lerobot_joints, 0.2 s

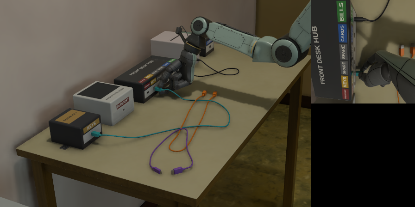R joints 41 25 76 26 -85 118, 656 -325 54, 86 32 -39, -35 -17 -92, 0, tips 29 64 143, 28 88 152, 7 49 77, -13 45 71. Torso joints 665. Base. Camera 746 1461 805, -3 -91 -42, -100 6 -5
{"j1.pos": 41.0, "j2.pos": 25.0, "j3.pos": 76.1, "j4.pos": 25.6, "j5.pos": -84.9, "j6.pos": 118.5, "grip.pos": 0, "thumb_x.pos": 29.0, "thumb_y.pos": 63.9, "thumb_z.pos": 142.6, "index_x.pos": 27.7, "index_y.pos": 88.1, "index_z.pos": 151.5, "middle_x.pos": 6.9, "middle_y.pos": 48.7, "middle_z.pos": 77.1, "ring_x.pos": -13.4, "ring_y.pos": 45.2, "ring_z.pos": 70.6, "t1.pos": 664.9, "forward.pos": 0.0, "left.pos": 0.0, "turn_left.pos": 0.0}

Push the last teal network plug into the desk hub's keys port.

{"j1.pos": 40.9, "j2.pos": 25.0, "j3.pos": 76.1, "j4.pos": 25.7, "j5.pos": -84.6, "j6.pos": 118.3, "grip.pos": 12, "thumb_x.pos": 29.0, "thumb_y.pos": 29.9, "thumb_z.pos": 152.6, "index_x.pos": 27.7, "index_y.pos": 88.1, "index_z.pos": 152.5, "middle_x.pos": 6.9, "middle_y.pos": 48.7, "middle_z.pos": 77.0, "ring_x.pos": -13.5, "ring_y.pos": 45.0, "ring_z.pos": 70.4, "t1.pos": 664.9, "forward.pos": 0.0, "left.pos": 0.0, "turn_left.pos": 0.0}
